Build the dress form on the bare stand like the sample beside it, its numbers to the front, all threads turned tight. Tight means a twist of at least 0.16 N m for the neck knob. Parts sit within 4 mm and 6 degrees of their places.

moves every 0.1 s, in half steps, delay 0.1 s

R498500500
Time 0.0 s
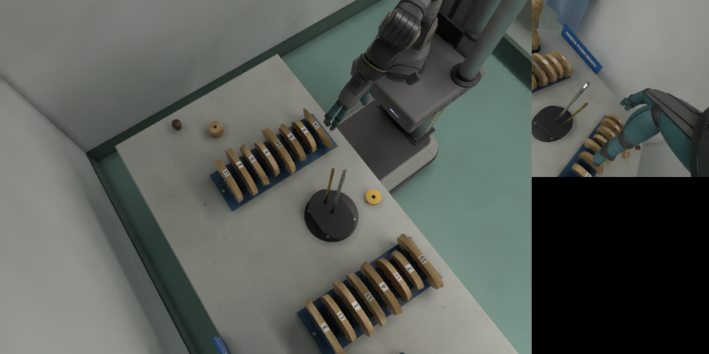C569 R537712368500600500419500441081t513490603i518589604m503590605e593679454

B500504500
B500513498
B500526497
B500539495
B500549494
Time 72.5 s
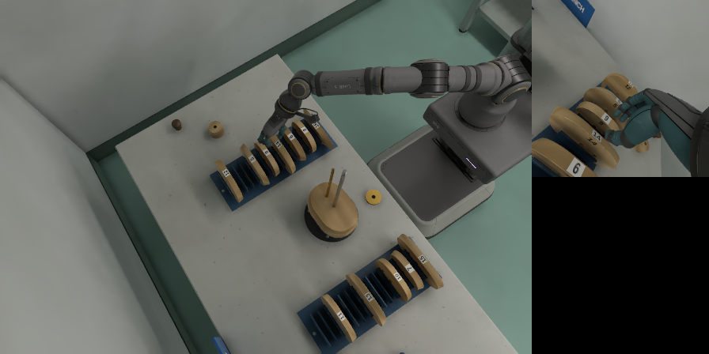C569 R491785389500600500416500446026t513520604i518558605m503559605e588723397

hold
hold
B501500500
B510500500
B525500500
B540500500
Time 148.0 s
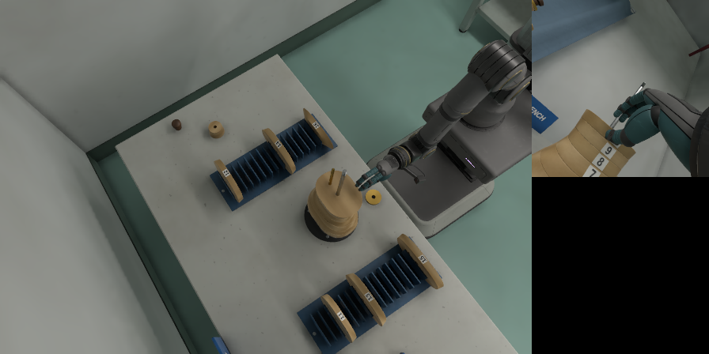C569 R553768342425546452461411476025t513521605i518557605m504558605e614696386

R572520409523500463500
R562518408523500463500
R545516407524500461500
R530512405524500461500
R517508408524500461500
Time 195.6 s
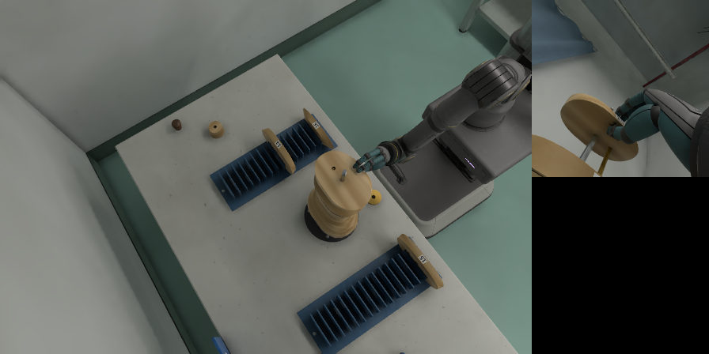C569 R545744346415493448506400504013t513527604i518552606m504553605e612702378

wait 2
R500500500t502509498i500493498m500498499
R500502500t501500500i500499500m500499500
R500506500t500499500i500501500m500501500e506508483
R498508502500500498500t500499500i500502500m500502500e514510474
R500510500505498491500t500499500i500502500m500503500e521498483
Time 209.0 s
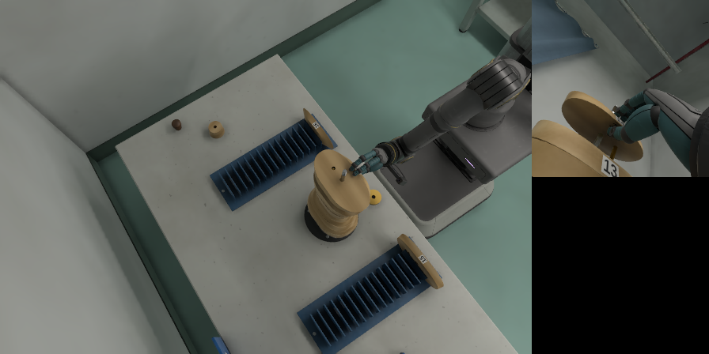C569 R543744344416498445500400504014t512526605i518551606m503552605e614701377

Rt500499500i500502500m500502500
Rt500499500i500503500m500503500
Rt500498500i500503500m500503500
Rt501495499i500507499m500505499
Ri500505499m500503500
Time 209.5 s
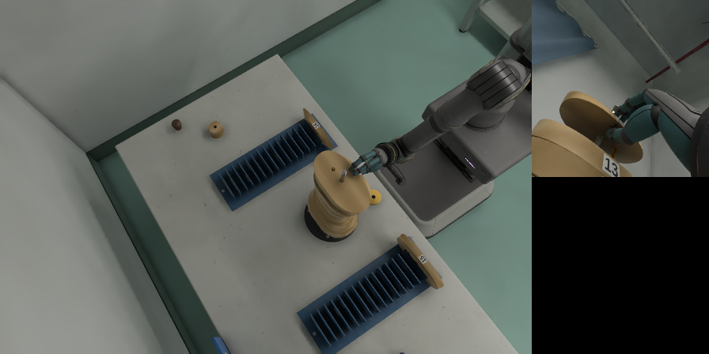C569 R543744344416497445500400504021t512522605i518554606m503555605e614702377

hold
Ri500501500
R500502502t501501500
R500504502t501502500i500499500
R500506502505500495500t501503500
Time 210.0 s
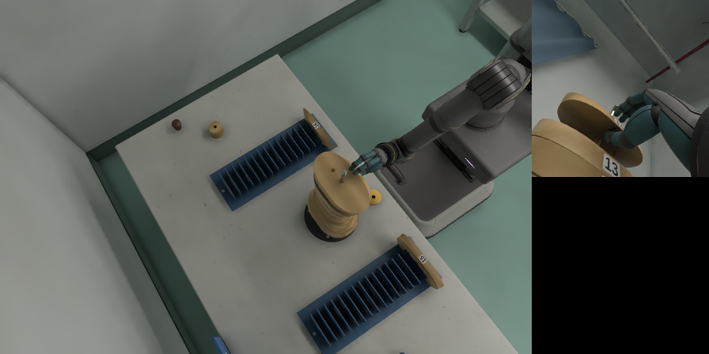C569 R543744344416497445500400504029t513517604i518559606m503558605e614702377

R500506502510500485500
R502506502518500476500t500503500
R502506502522500471500t500503500
R502506502527500467500
R500506502527500465500
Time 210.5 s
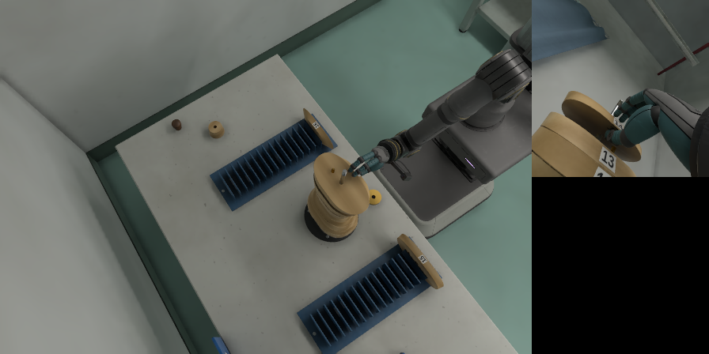C569 R543747344417516446486401493026t513520605i518558605m503558605e618697380

R507504507522502471500t500502500
R520502515515500480500
R537506509510500485500
R552514491510500485500
R562528462513500480500
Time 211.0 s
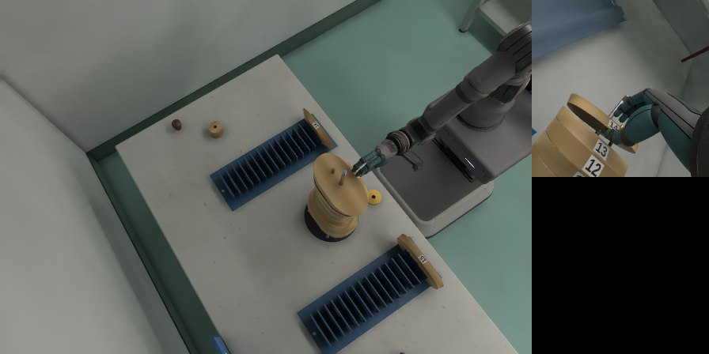C569 R548749346422539450468408479024t513521605i518558605m503558605e627688391

R570540435518500472500t499499500
R570548419521500467500
R571552411523500463500
R567550413523500463500t500499500
R564546418523500463500
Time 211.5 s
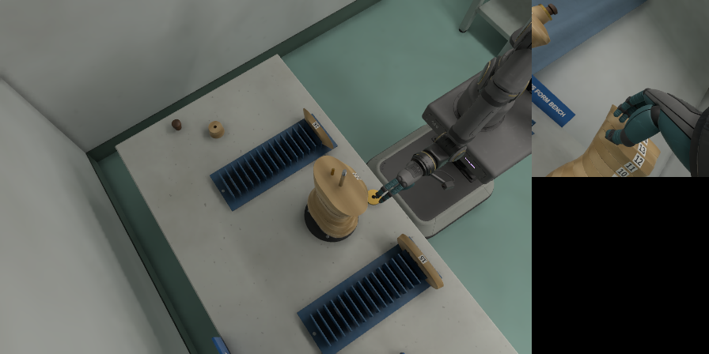C569 R564760331434563458447422466025t512521605i518558605m503558605e635685393

R559540426524500461500
R554536431524500461500
R550534434524500461500
R547532436524500461500
R545532440524500461500
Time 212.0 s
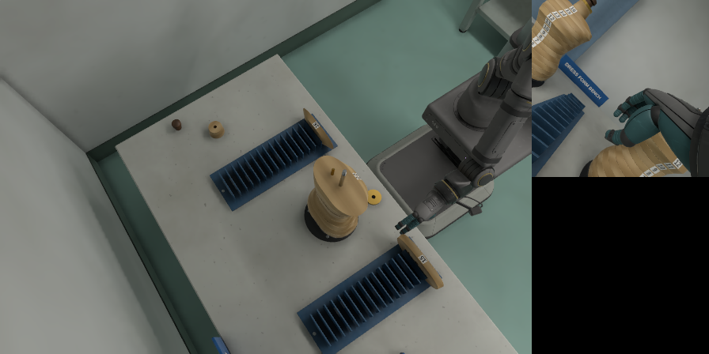C569 R578770314456586473428449454025t513520605i518558605m503558605e639686390

R545532440524500461500
R544542446524500461500
R543554452524500461500
R539574467523498463500
R535594483521498467500
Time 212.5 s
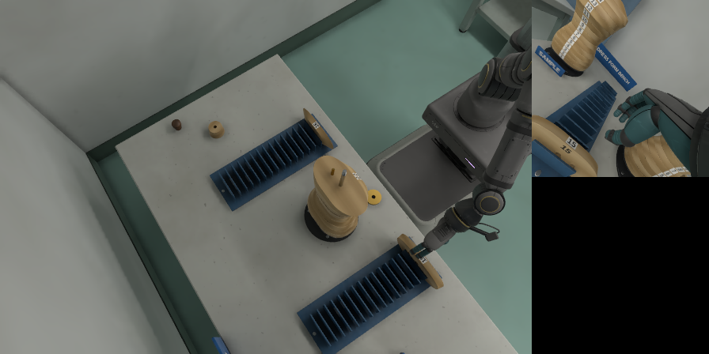C569 R590780302485598491417482447025t513520605i518558605m503558605e638689382

R527598496516500474500
R516584500508500485500
R506568501503500492500e499528462
R500558502
R498544502
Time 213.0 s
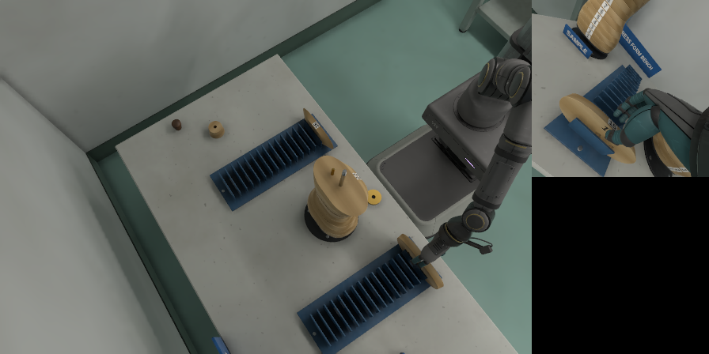C569 R595800301500600500416500446025t513520605i518558605m503558605e633697371

hold
R500506502
hold
hold
hold
Rt500506500i500495500m500494500
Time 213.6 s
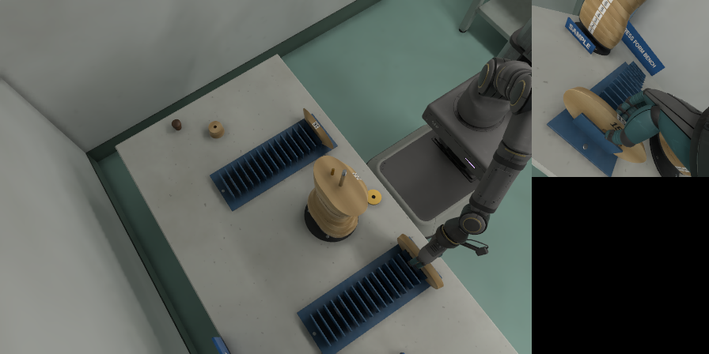C569 R595804301500600500416500446025t513520605i518558605m503558605e634700368

R498500502
R496500501i500495500m500494500
Rt500505500i500494500m500494500
Rt500500499i500494500m500499500
Rt500505499i499497499m501498499
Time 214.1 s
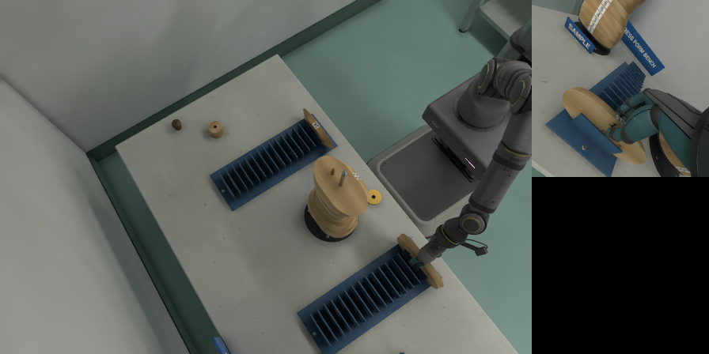C569 R594804301500600500416500446015t513525605i518552606m503552606e634700367

Rt501512496i499495497m501496497
Rt502520494i499492496m501494497
R500496502t502519493i500490496
R500488502t502518494
R498462502
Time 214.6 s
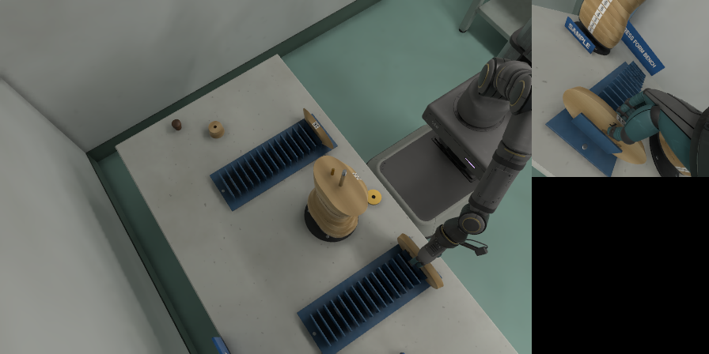C569 R595804301500600500416500446013t513526604i518552605m504552605e634700367

R498432502
R500402500
R500382502
R500372502500500502500
R498372502497500504500
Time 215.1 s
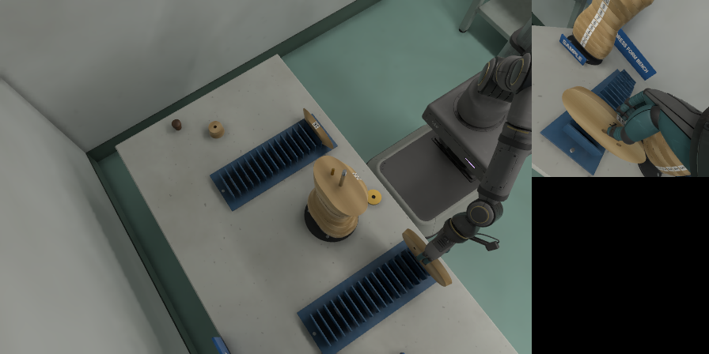C569 R594785301500600500416500446013t513526604i518552605m504552605e633693377

R493386505492500513500
R486402510484500524500
R484422514479500533500
R484434514477500537500
R484444514477500537500
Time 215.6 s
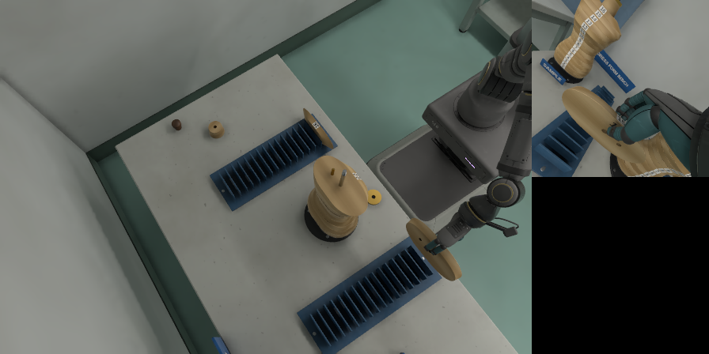C569 R592762302484598490417481447013t513526604i519552605m504552605e638686390

R482446514477500537500
R482446512477500537500
R482446512477500537500
R482446514477500537500
R480446515477500537500
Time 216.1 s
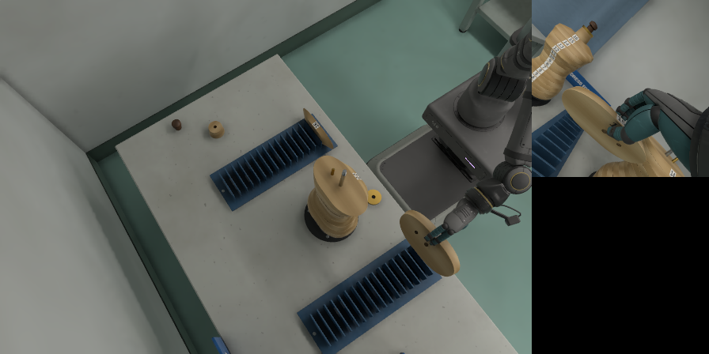C569 R587749304456586472428448454013t513526604i519552605m504552605e642683397

R475448517477500537500
R471448520477500537500
R466448523477500537500
R462450527477500537500
R455450532477500537500
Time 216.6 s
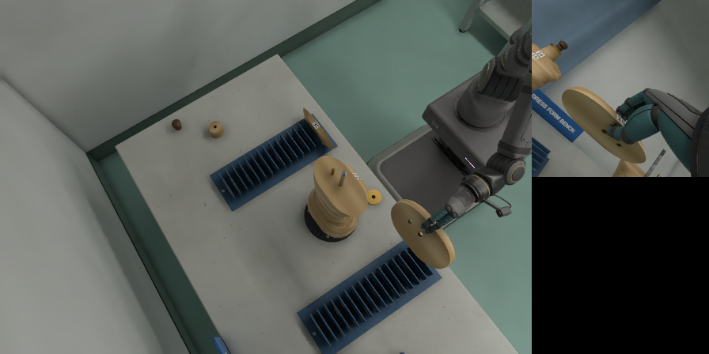C569 R581736308434563458447422466013t513526604i519552605m504552605e643683401

R448452537477500537500
R441452544477500537500
R434456549477500537500
R428456554477500537500
R423458560477500537500
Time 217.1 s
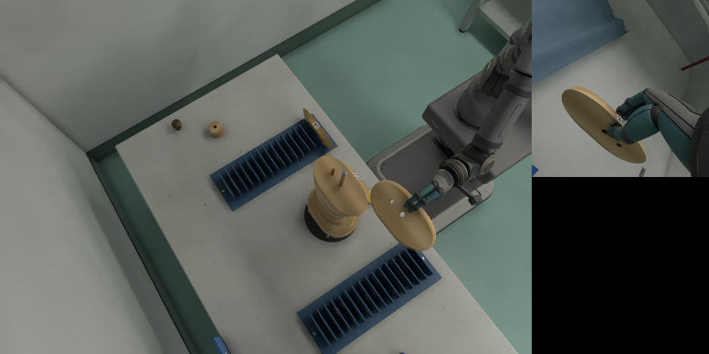C569 R568724317420532449473405482013t513526604i519552605m504552605e641683400

R415466569479500533500
R410476578482500528500
R409490586487500520500
R415504587490500513500e460514480
R433518573e463516477
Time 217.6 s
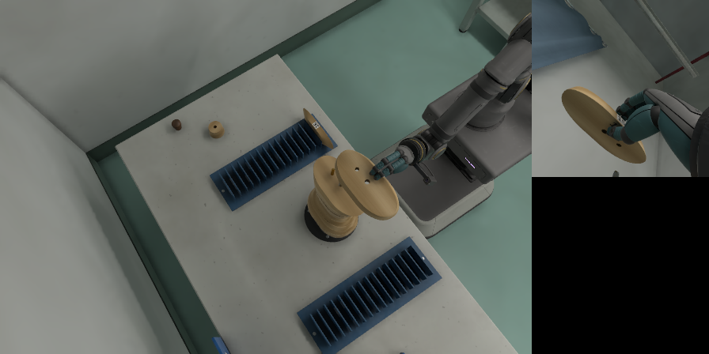C569 R548718334416506446495400496013t513526604i519552605m504552605e632685396

R454526552497500504500e467516477
R476522527
hold
hold
hold
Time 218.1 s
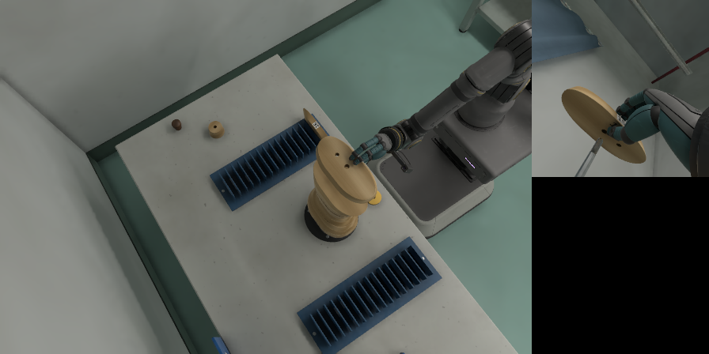C569 R540722343416503446497400498013t513526604i519552605m504552605e626688392

hold
R496508499500504498500
R492516499501506494500t503518494
R492518499503504492500
R496514499505502491500
R500508502
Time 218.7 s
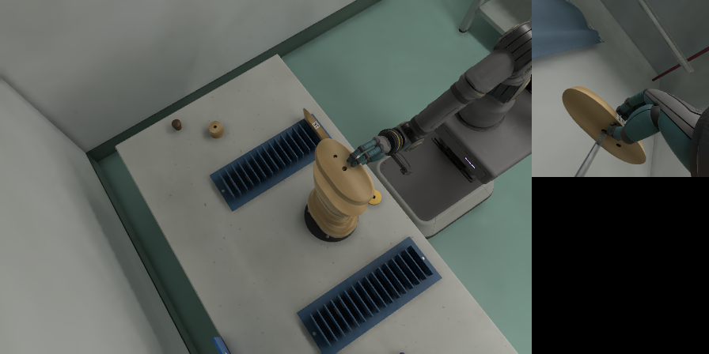C569 R539725342415507448494400497013t514526604i519552605m504552605e625688391

R504504503
R504504503500500500500
R505506505497500504500
R502510502493500509500
R500516502490500513500
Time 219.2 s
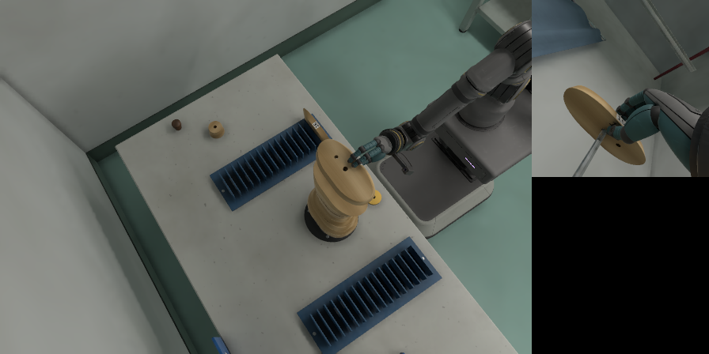C569 R540726343415508448493400496013t514527604i519552605m504552605e626688391

R498514500492500511500
hold
hold
hold
R502516502506498501500
R501534504510498503500
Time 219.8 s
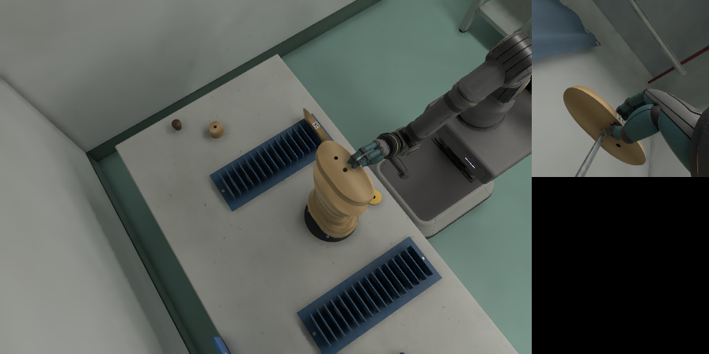C569 R540728343415501448499400500013t514527604i519552605m504552605e622691387

R499554504
R500558502503500505500
R500550502
R500536502
R500522502t501517494m499493497
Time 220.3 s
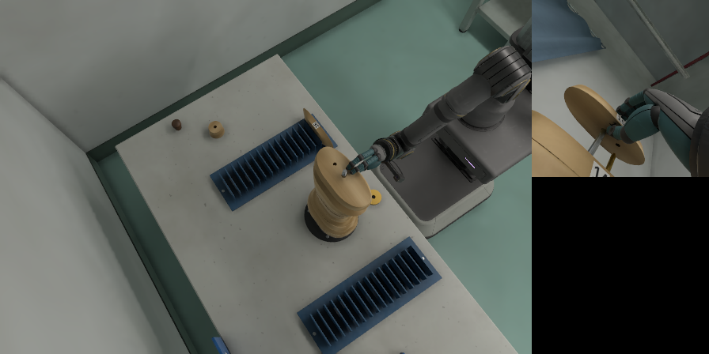C569 R540738343415501447502400496013t514527604i519552605m504552605e616697382

R500516502
R500512502
R500512502
hold
hold
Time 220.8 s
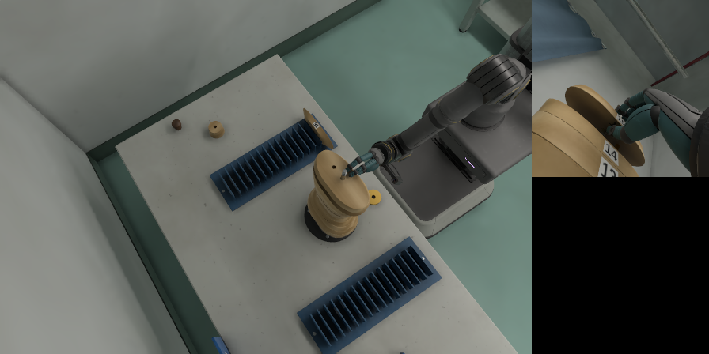C569 R540743343415501448502400496013t514527604i519552605m503552605e614700380

hold
R500502502t500513496i499492498m501496499
Rt500504499i500497500m500499500
R500506500t500499500i500501500m500501500
R502506500500498498500t500499500
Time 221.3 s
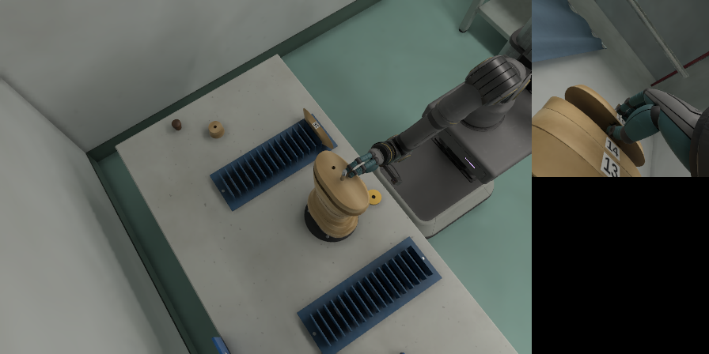C569 R540743343415501448502400496014t514526605i518553606m503552606e613700379

R502504500503498490500t500499499i500502499m500502499
R504498503509500479500t500498500i500503500m500503500
R506494503512500469500t500495500i500505500m500505500
R509490505515500466500t499494500i500503500
R513490510512498471500t499495500i499502500
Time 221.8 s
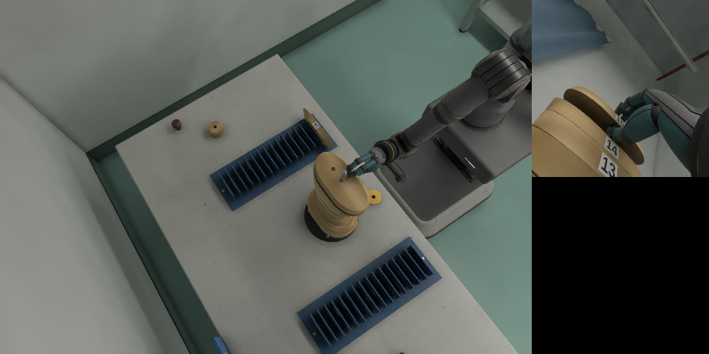C569 R541744343416512447491401491020t514523604i519556605m503556605e617696382

R520494517509500479500m501501500
R524502530506500485500t499499500
R520512545508500485500
R501526567513500480500t499501500
R478540582518500470500t500502500
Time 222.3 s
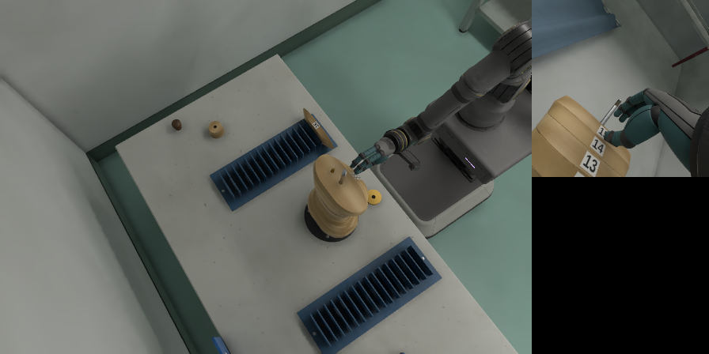C569 R545745348420531449474405484028t513518605i518558605m504558605e625688392

R465548590521500465500
R463550592523500463500t500502500
R463550590523500463500
R464548586523500463500
R462544581523500463500
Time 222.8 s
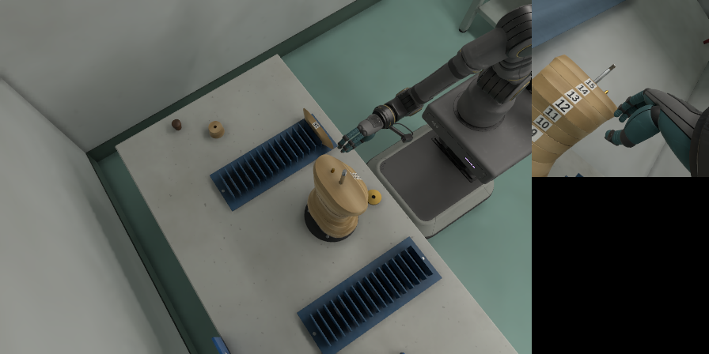C569 R539756368431558456451418469026t513520605i518558605m504558605e626686400

R463542578523500463500
R463540574523500463500
R464538572523500463500
R464536568523500463500
R464534566523500463500
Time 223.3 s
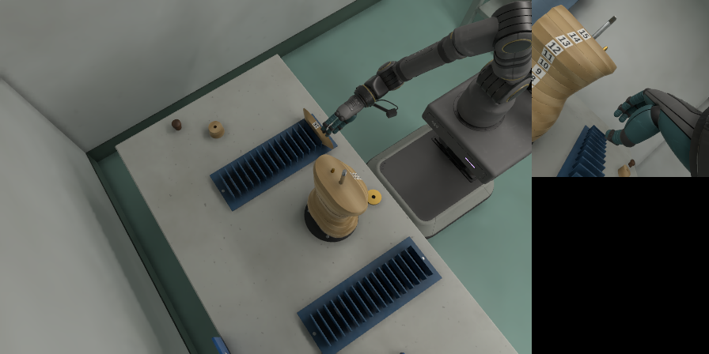C569 R532767386452582468431443456025t513521605i518558605m504558605e623687403

R465536564525500465500e462522486
R466540566525500465500
R471554561525500463500
R478568557523502463500
R488590545521500467500
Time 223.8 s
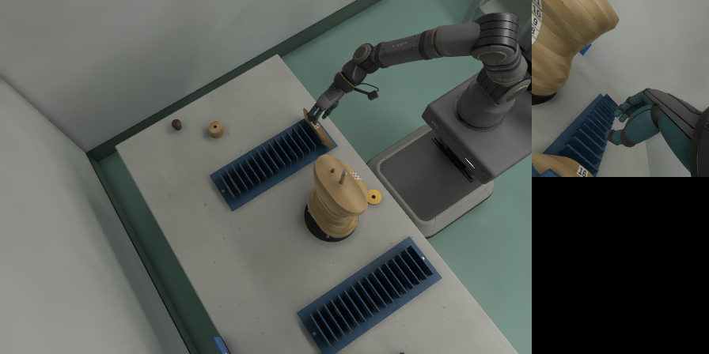C569 R525776402478597486419474448025t513521605i518558605m504558605e613692400

R497604534518500472500
R503602521513500480500
R504588515510502487500
R503570507505500493500
R502554502
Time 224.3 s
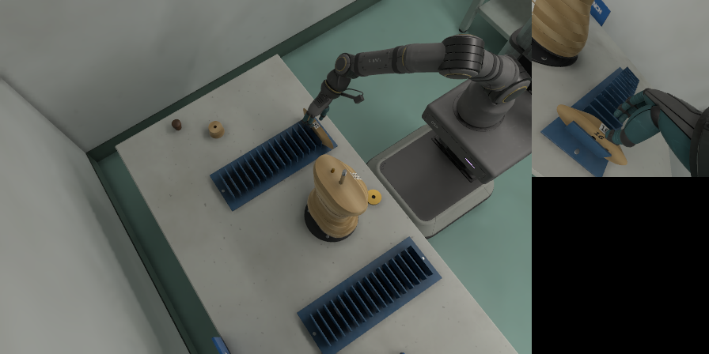C569 R524798410499600499416498446025t513521605i518558605m504558605e599704397

R500532500
R500514500
hold
hold
hold
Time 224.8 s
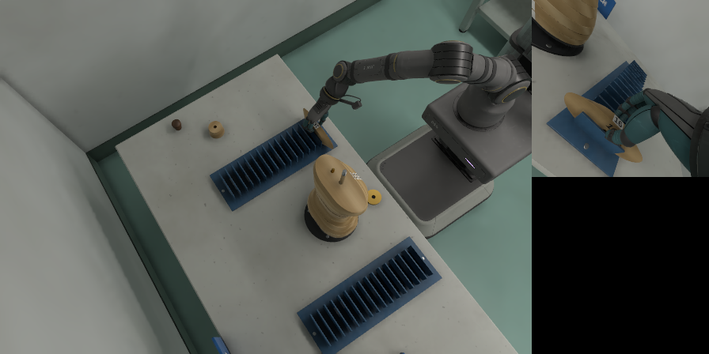C569 R525805410500600500416500446025t513521605i518558605m504558605e596708397

R500502500t500505500i500495500m500495500
R500504500
R500506500t500505500i500495500m500495500
Rt500505500i500495500m500494500
Rt500499500i500495500m500494500
Rt500504499i500497499m500499499
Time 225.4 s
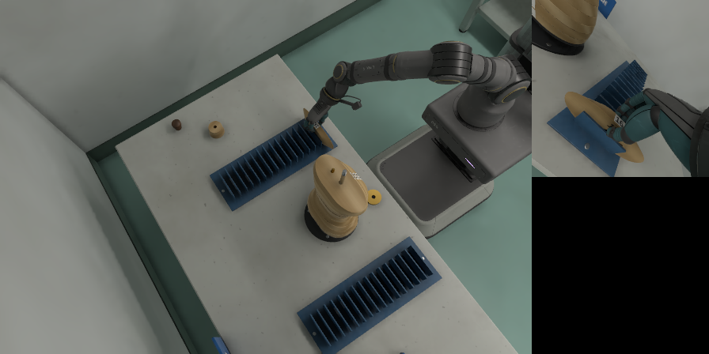C569 R525806410500600500416500446015t513525605i518553606m504553606e596708397

Rt501512496i500494498m500498498
Rt502519493i500491496m500497497
R500498500m500495497
R500490500t502518494i499489496m500493498
R500462500t501516495
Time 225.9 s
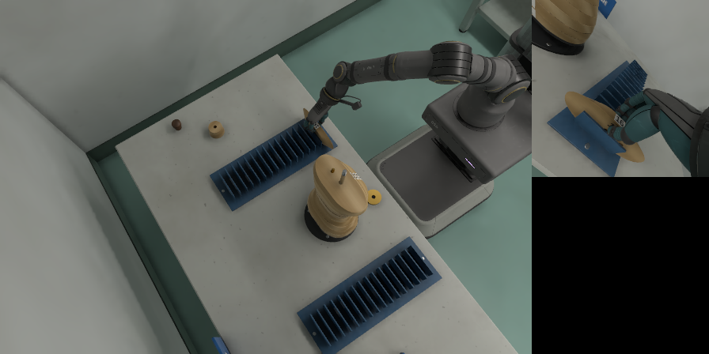C569 R525806410500600500416500446013t513527604i518552605m503553605e596708397

R500432500i499488496
R500400500
R500382500
R500374498
R500374498497500504500
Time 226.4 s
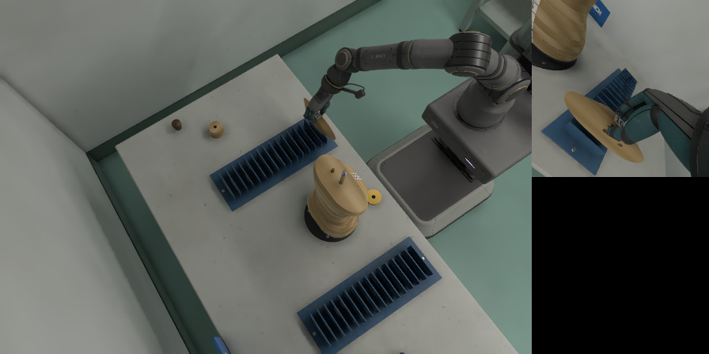C569 R525787410500600500416500446013t513526604i518551605m503552606e603700397

R501386492490500515500
R504400488484500526500
R505420482479500531500
R505432480477500535500
R503440478477500537500
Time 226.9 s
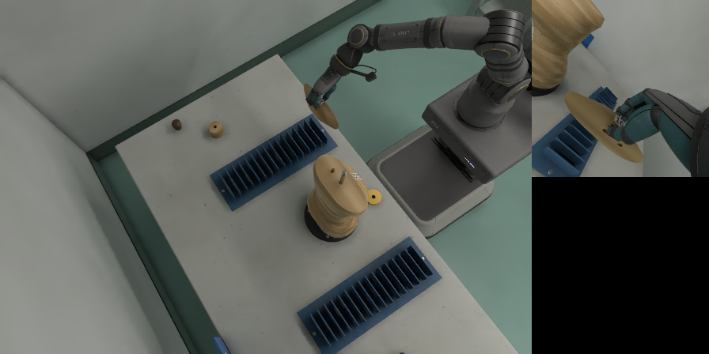C569 R525764407484598490417481447013t513526604i518551605m503552606e616690401

R505442479477500537500
R505442479477500537500
R505442479475500537500
R503444478475500537500
R503444476477500537500
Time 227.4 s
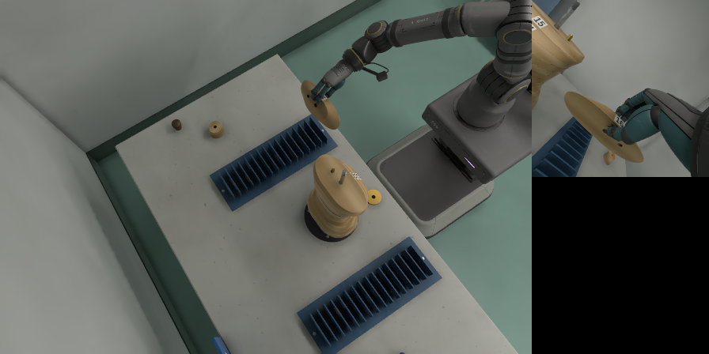C569 R525750402456585472428448454013t513526604i518551605m503552606e626685407

R504446472477500537500
R507446467477500537500t502518494i499490496
R508448461477500535500
R508448455477500535500
R510450447477500537500
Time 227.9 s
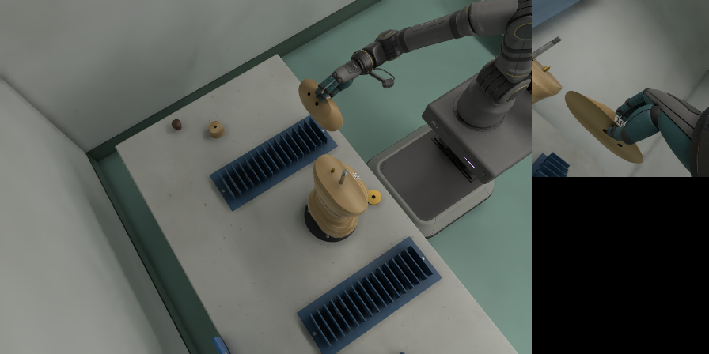C569 R526737394434563458447422466013t513526604i517552605m503552606e631684409

R511450439477500537500
R512452429477500537500
R515454421477500537500
R518456414477500537500
R519458406477500537500
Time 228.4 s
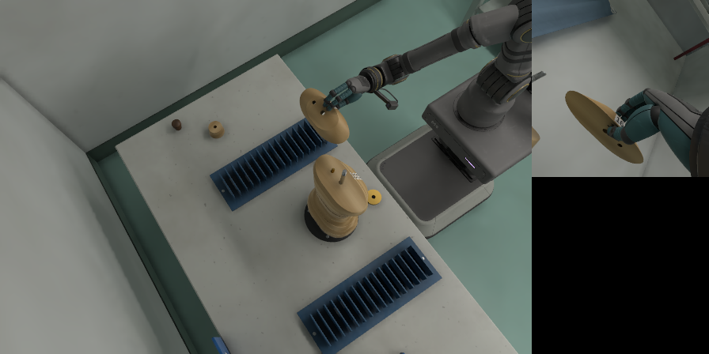C569 R529725378420533449472405482013t513526604i517552605m503552606e631684407

R525466396479500533500
R530478389482500528500
R539492384487500520500
R542504387490498513500
R535520410495498507500
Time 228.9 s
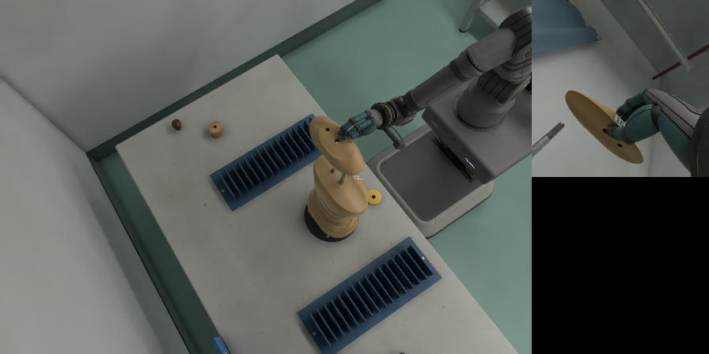C569 R536718354416507447494400496013t513526604i517552605m503552606e628686399

R525528439
R512522469
hold
R500500498
hold
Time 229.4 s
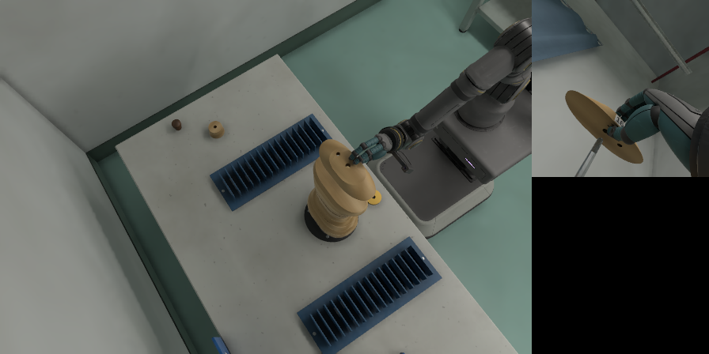C569 R540722343416504446497400498013t513526604i517552605m503552606e626688393

hold
R492510497504504501500e498504486
R489518494507506497500
R489520494509506495500
R494512499507502493500
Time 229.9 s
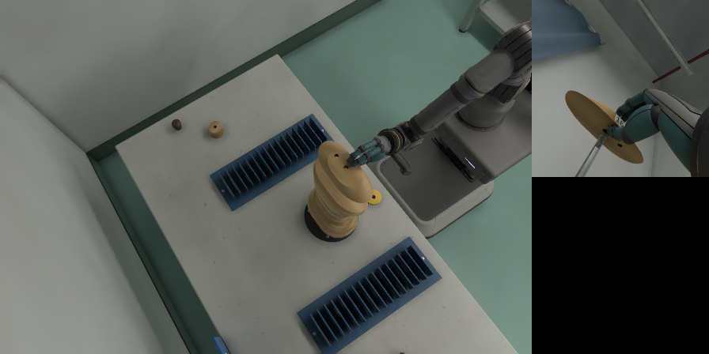C569 R539724342415506448496400495013t513526604i517552605m503552606e625688391

R498506502505500495500
R502504502
R503506505500500500500
R505508505497500504500t501516494m501493496
R502512502493500509500
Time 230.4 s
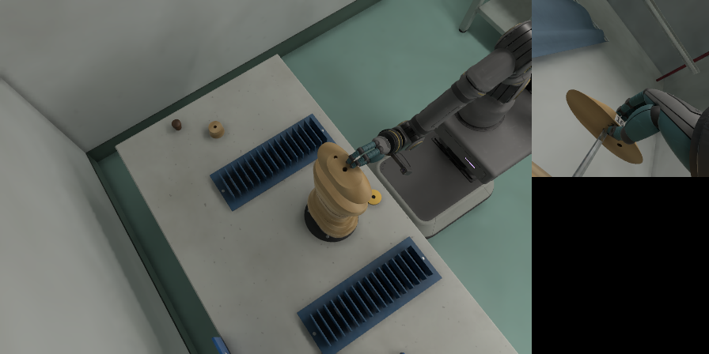C569 R539726342415509449493400493013t513527604i517552605m503552606e626688391

R498516500490500513500
R498514500
R500506502497500506500
hold
hold
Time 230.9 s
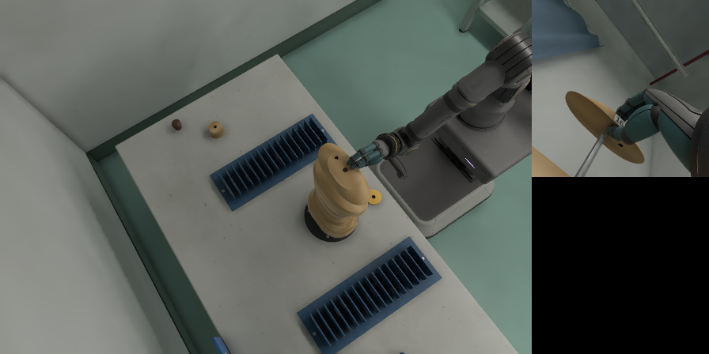C569 R540728342414501448500400497013t513526604i517552605m504552605e622691387

hold
R498514502500496498500
R496532501501494496500
R496548501500494498500
R498550500
R500544500
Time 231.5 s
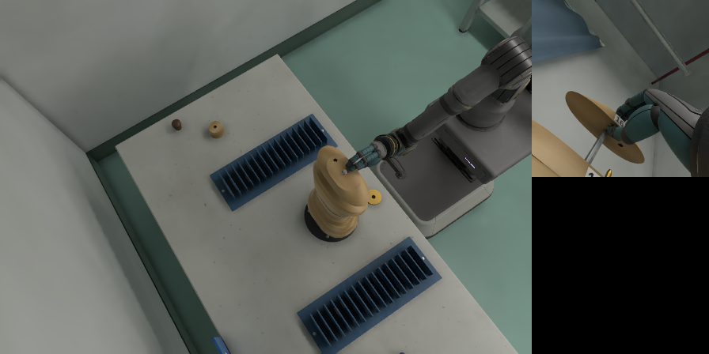C569 R539733342416503446499400497013t513526604i517552605m504552605e619694385

R500534502
hold
R498506502
hold
hold
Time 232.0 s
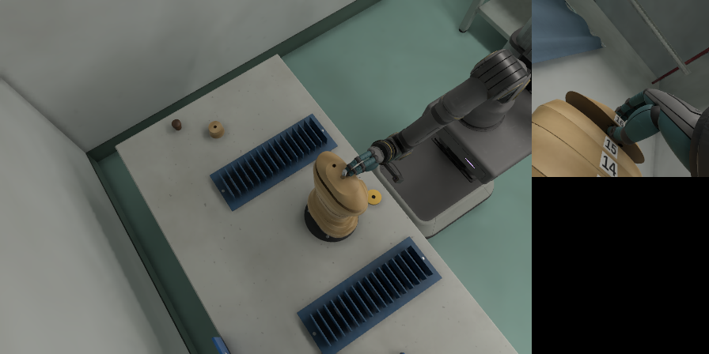C569 R539740342416502446499400497013t513526604i517552605m504552605e615698381

R500500500t500509498i500495499m500497499
R500502500t500501500i500499500m500499500
R500506500t500499500i500501500m500501500
R498506500t500499500i500502500m500502500
R498504500503500492500t500498500i500502500m500502500
R498498500509500481500t500496500i500502500m500502500
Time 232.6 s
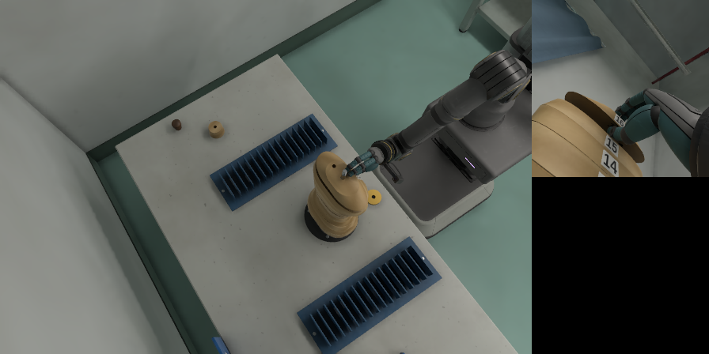C569 R539740342416502446499400497015t513526604i517554605m504554605e615698381

R500492500514502472500t500493500i500503499m500503499
R502488502516502470500t500493500m500502499
R509488507514502476500t500494500i500501500
R518490513511500481500
R529492524506500489500
